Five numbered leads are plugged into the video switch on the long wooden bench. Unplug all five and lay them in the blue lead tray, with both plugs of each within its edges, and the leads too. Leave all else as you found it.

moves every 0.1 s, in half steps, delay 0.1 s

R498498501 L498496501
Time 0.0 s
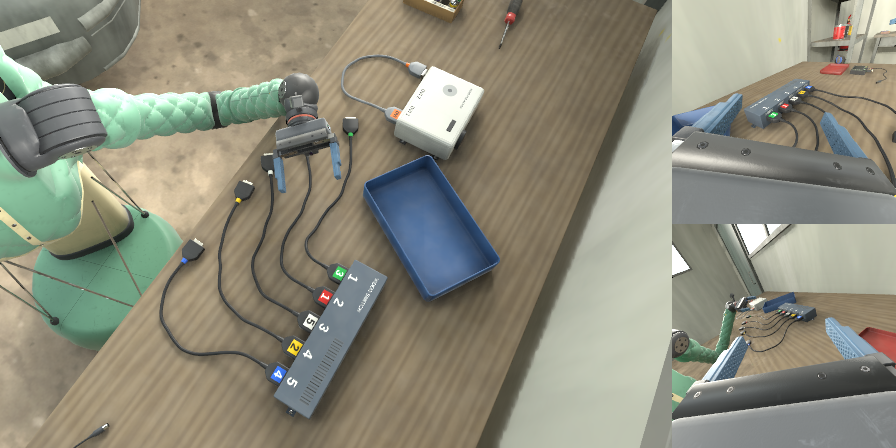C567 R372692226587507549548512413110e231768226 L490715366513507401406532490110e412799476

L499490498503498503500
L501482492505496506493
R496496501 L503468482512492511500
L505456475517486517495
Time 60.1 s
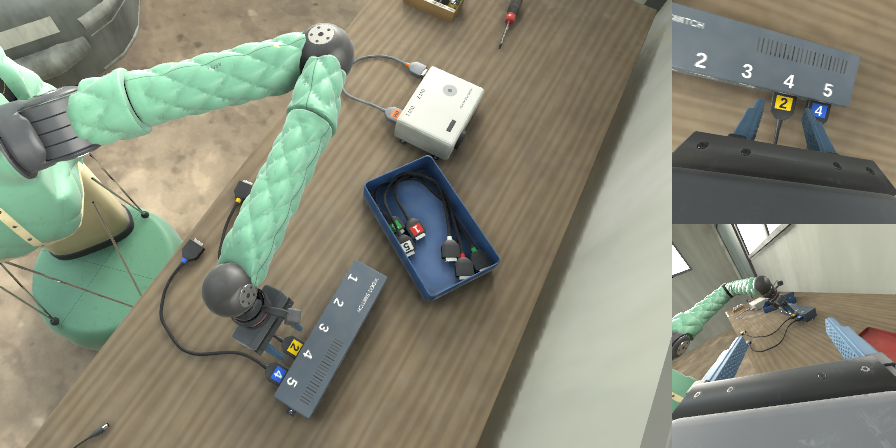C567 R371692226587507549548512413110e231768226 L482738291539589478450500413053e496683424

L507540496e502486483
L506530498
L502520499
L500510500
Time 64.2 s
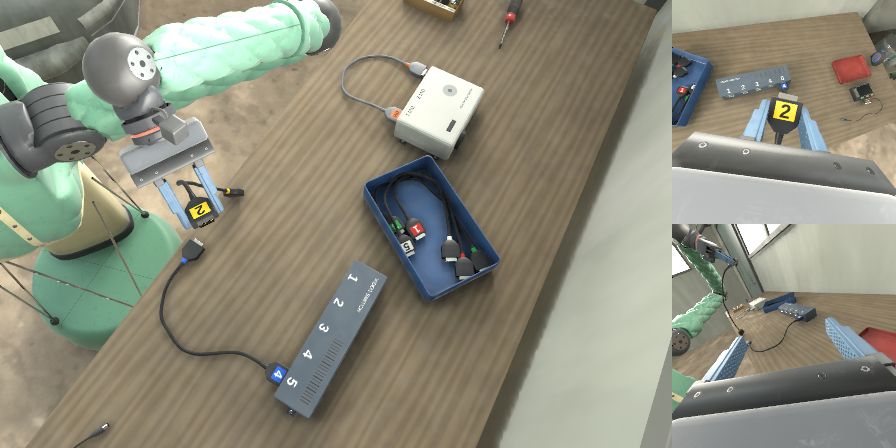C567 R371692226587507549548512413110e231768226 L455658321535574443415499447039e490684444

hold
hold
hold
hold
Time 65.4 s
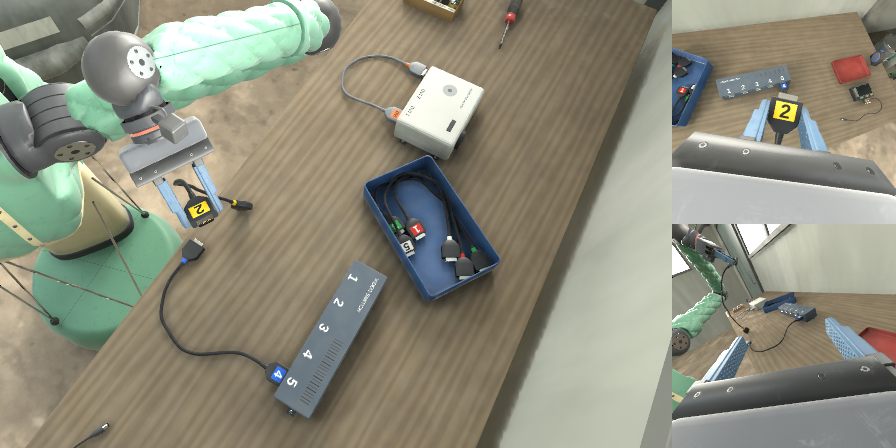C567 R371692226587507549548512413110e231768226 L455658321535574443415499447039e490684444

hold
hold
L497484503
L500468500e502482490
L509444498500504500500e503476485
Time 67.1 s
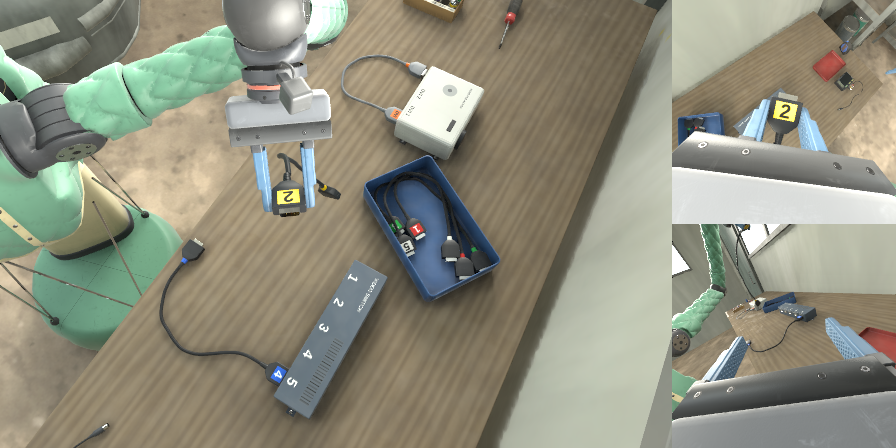C567 R372692226587507549548512413110e231768226 L491631312506575434400499490039e490676440

L595498476499534498500
L589496479500532497500
L578496482500530497500
L568506482499526498500
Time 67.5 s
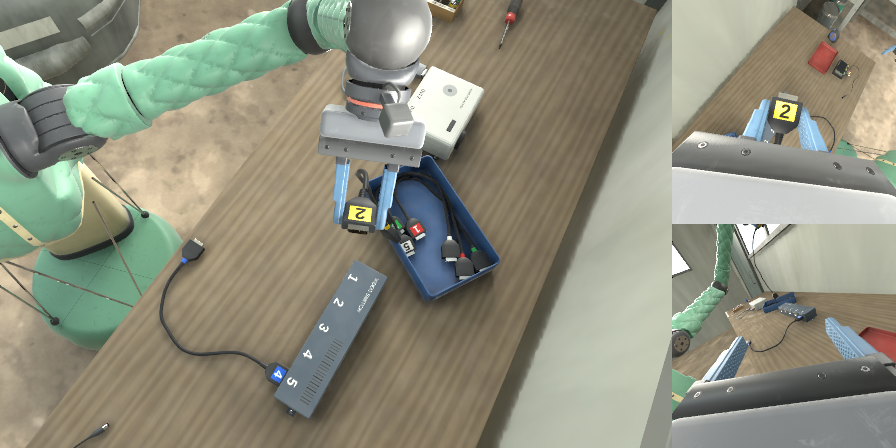C567 R372692226587507549548512413110e230768226 L511631307489574434401499516039e491673435

L564524483500522500500
L562548480502518499500
L563568479502516499500
L557582481499512498500
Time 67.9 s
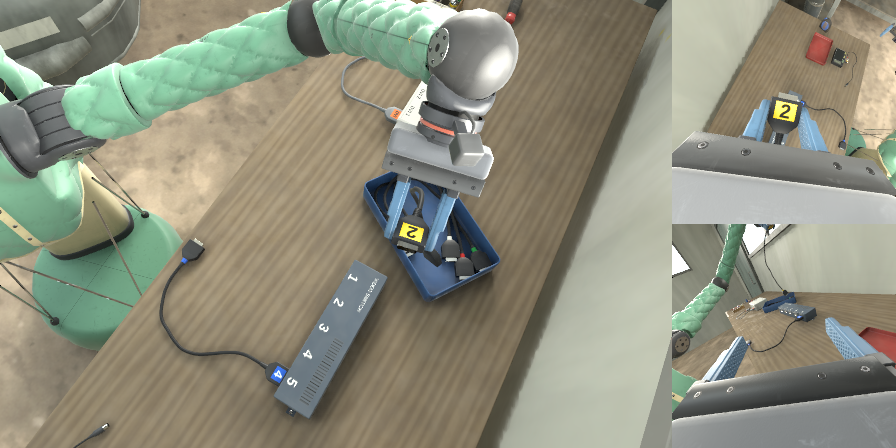C567 R371692226587507549548512413110e230768226 L526637303478574437406500533039e492669429

L549588488500508497500e510528487
L536592506505498496500
L523594528509486498500
L509586549510478497500
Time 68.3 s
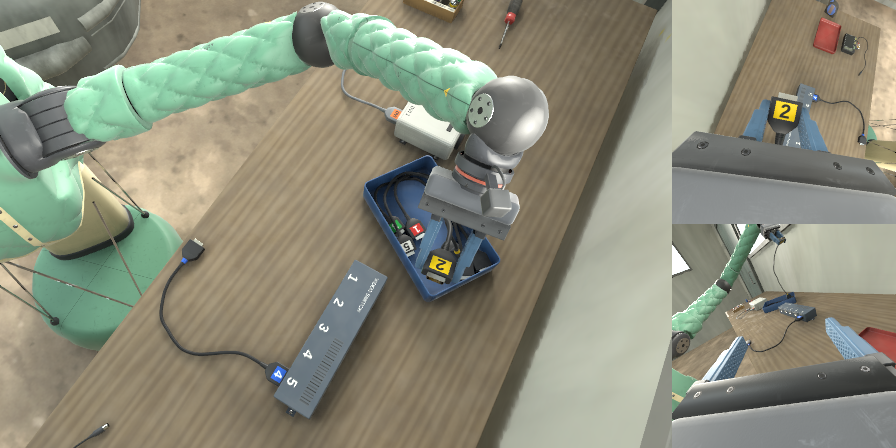C567 R372692226587507549548512413110e230768226 L537656300475575439408500538039e493675429

L502584563512472495500
L499586568515470496500
L499586568513470497500
L501588567514470499500
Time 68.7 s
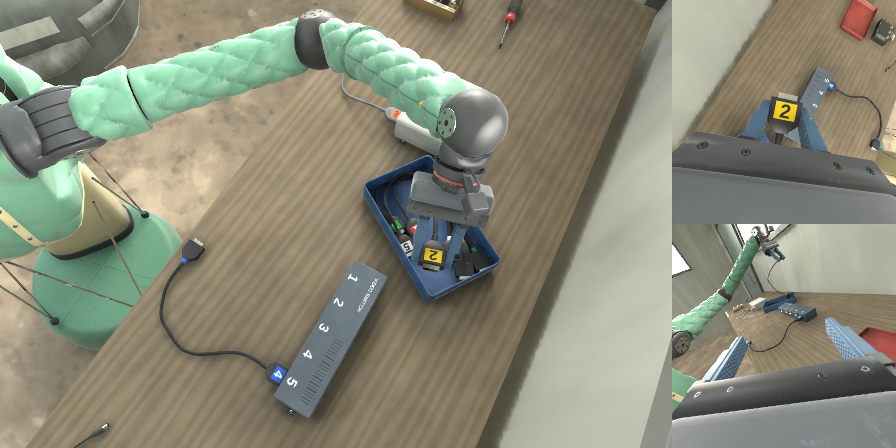C567 R371692227587507549548512413110e230768226 L539675312488581442402500520039e492691441

L502586566514470499500
L502584563516470500500
L508580553513470500500e483550532
L525572531508468501500
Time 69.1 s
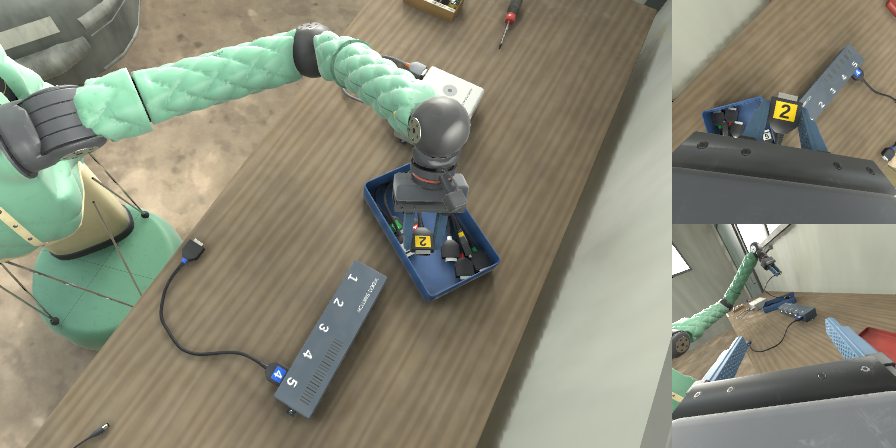C567 R372692226587507549548512413110e230768226 L540694326501586449400500498039e488709451

L546562506504470499500
L560554482502472499500
L562554472499476498500
L550560479499480498500
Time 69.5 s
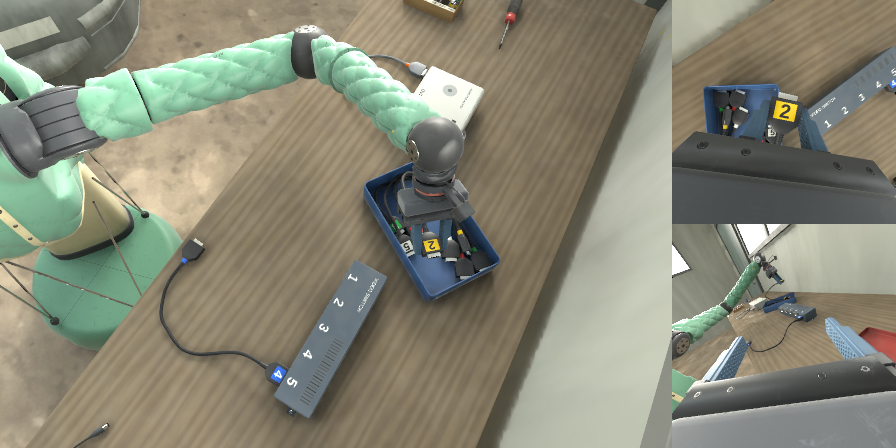C567 R371692226587507549548512413110e230768226 L549709328511588454403500476039e487713453

L536568494499484498500
L521572503500486500500
L516578507503488500500
L515578506503488500500
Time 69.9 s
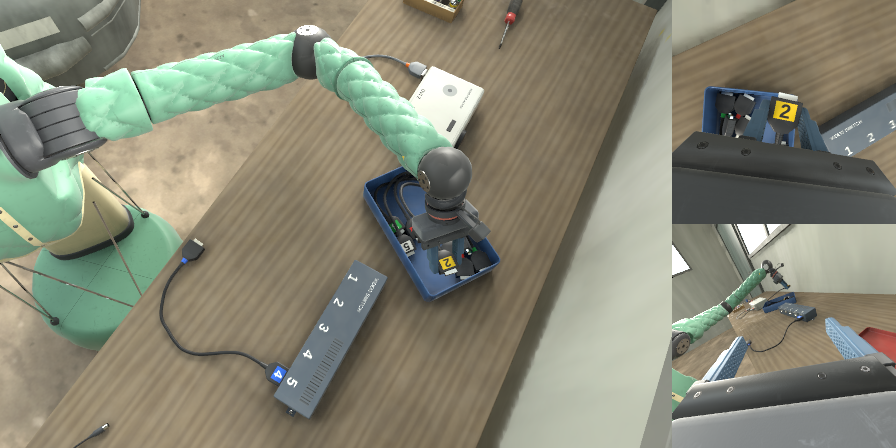C567 R372692226587507549548512413110e230768226 L558724326517588456407500464039e486713453

L515576506503488500500e498496504
L514574507503490500500
L511566507503492500500
L509548505503492500500
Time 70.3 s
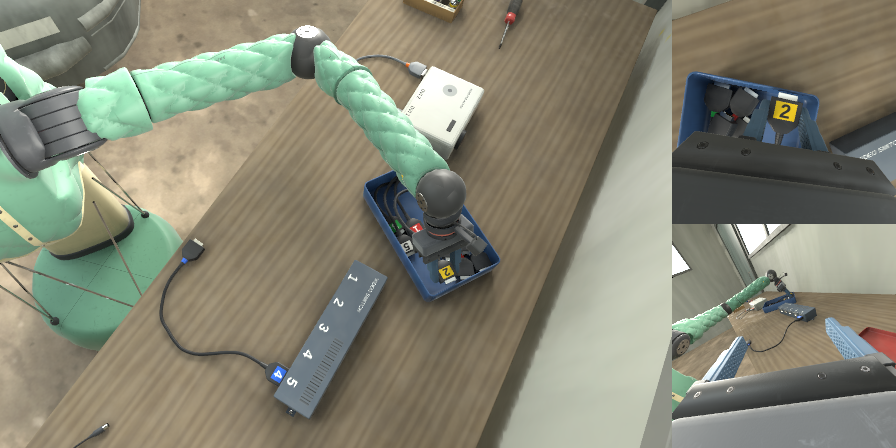C567 R371692226587507549548512413110e230768226 L561741327520589460410500456039e485715455

L505528503
L501510502
hold
hold
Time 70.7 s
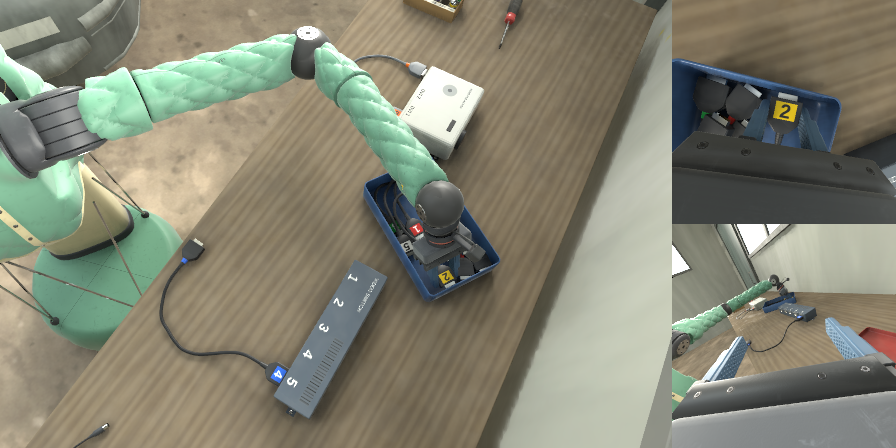C567 R372692226587507549548512413110e230768226 L563749327521590461412500453039e485715455

hold
hold
hold
L498494501
hold
hold
hold
L497496500500500500517
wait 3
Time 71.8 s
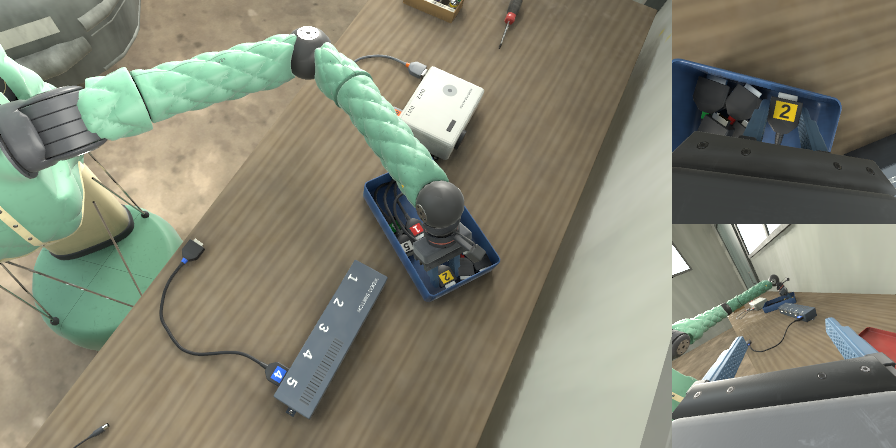C567 R372692226587507549548512413110e230768226 L563749327521590462412500453039e485715455

hold
hold
L497486503
L497468503
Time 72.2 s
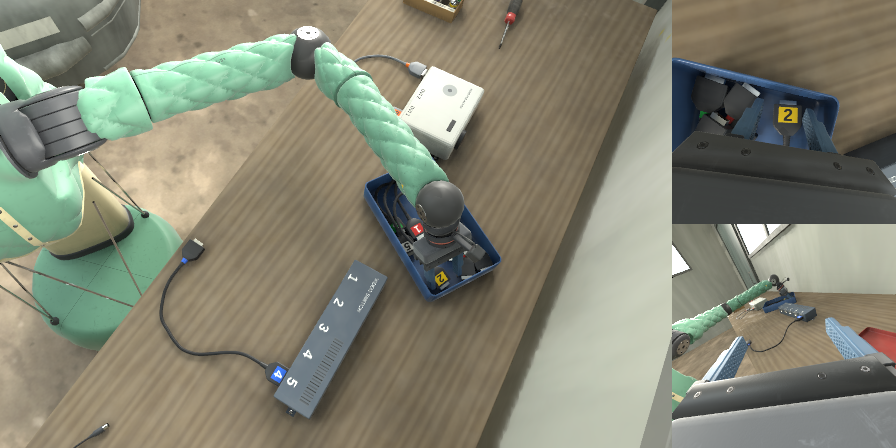C567 R372692226587507549548512413110e230768226 L563749327521590462412500453056e485715455

L498444501
L497420500
L488408495499496498500
L471410487500490500500
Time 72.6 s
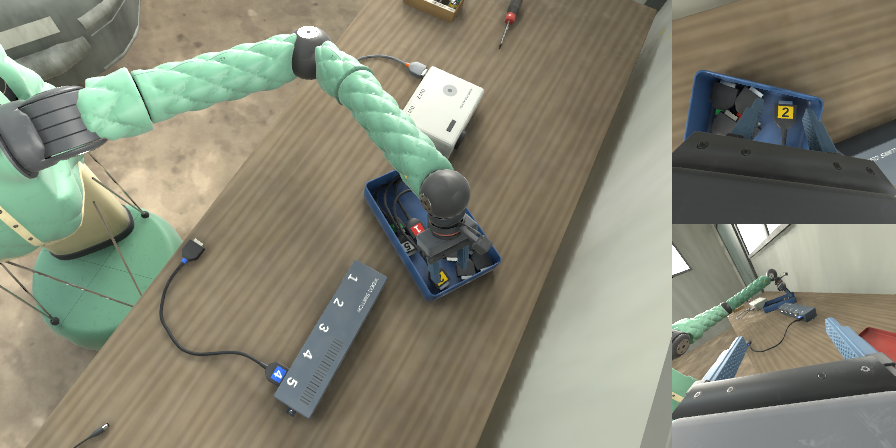C567 R372692226587507549548512413110e230768226 L563736327521590461412500453056e486714454

L447432474500486500500
L423462460500484500500
L408490451500484500500
L401496446500484500500
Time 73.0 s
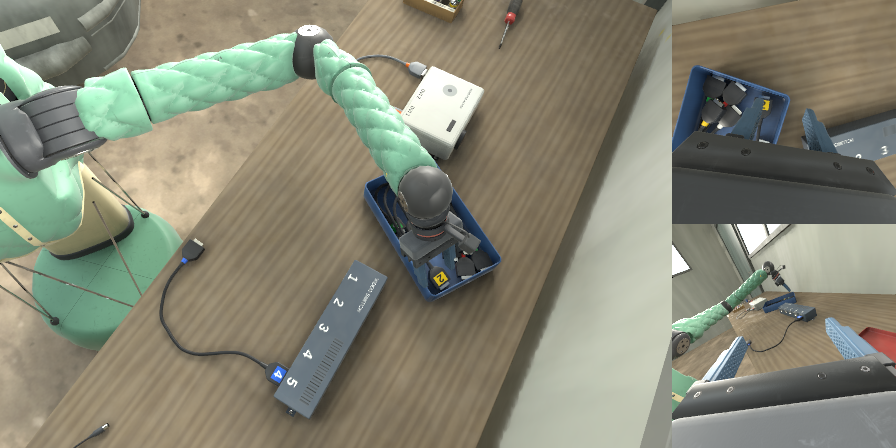C567 R371692226587507549548512413110e230768226 L551725321525590464417501444056e487711452

L403496448498484501500
L401496449498484501500
L401496449499484498500
L401496449500486500500
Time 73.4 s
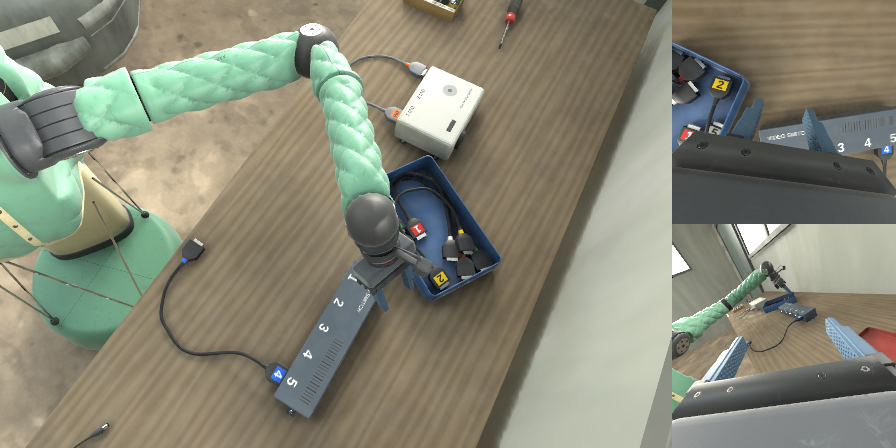C567 R372692226587507549548512413110e230768226 L531725309530589467425500434056e489707449

L402498451500486500497
L401496449498484501500
L403496448498484501500e518436441
L404496450500484500500e518434434
